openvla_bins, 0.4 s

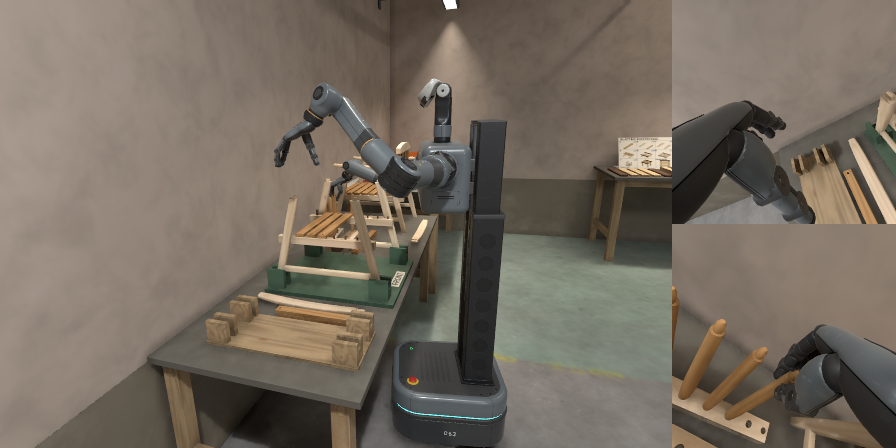R -2 -145 2287, -1 95 31, -94 -11 32, 5, tips 14 39 122, 25 60 125, 6 60 125, -13 53 121. L -123 -201 1289, 4 96 27, 99 1 -16, 96, tips 17 13 122, 29 -106 123, 6 -107 125, -18 -107 121. Base. Camera 703, -4 -96 -27

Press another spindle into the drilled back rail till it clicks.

128 128 128 128 128 128 17 120 95 148 130 152 139 128 141 134 128 129 128 128 128 128 128 128 128 255 128 128 128 128 128 128 128 128 128 128 128 128 128 128 128
